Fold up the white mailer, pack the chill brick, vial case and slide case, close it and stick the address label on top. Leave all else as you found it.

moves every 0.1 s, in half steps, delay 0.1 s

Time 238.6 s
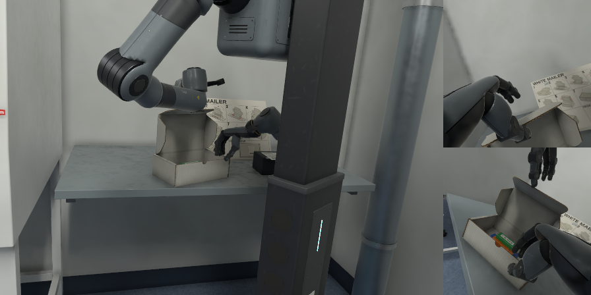C513 R508579568468594510425468558021t517528623i525566625m506566625r486566621e597491599 L474532581506577563543555429063t516493624i527413625m506413625r484414621e447509449

R521530462532492517500 L482460580476498506500t500502500i500498500m500498500r500497500e453474614
R510550474525488522500 L495470569472488504500r500498500e476480614
R496570486520484524500 L506480554472482504500t501503500i500498500m500497500r500497500e497488605
R486570498514484523500 L504494537470480502500m500498500
R483558508510486517500 L498506520470480502500t500503500i500498500m500497500r500498500
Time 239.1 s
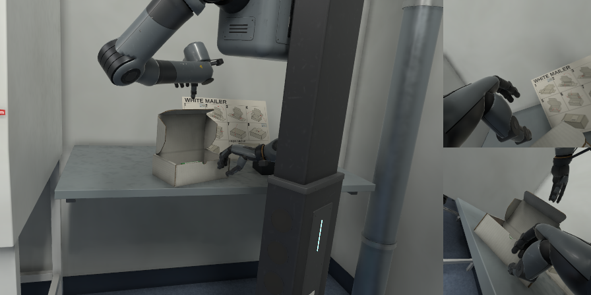C513 R509593561446579529430439538020t517529623i525565625m506565625r486565621e589507587 L471525600499591541549536421069t517496624i527411625m506410625r484410621e438503482

R484538514 L489518503470482502500
R485520517501498502500 L482526489470482502500m500499500
R490508512500500500500 L479532479470482502500
L482532476472484503500
L490520485481490503500
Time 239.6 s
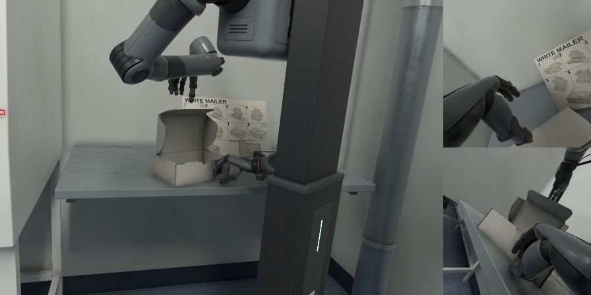C513 R506598564442576528431435534019t517529623i525565625m506565625r486565621e585510586 L466532596492599514561516422072t517498624i528409625m506409625r483409621e442503491

L497508495
hold
hold
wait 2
L502500499
hold
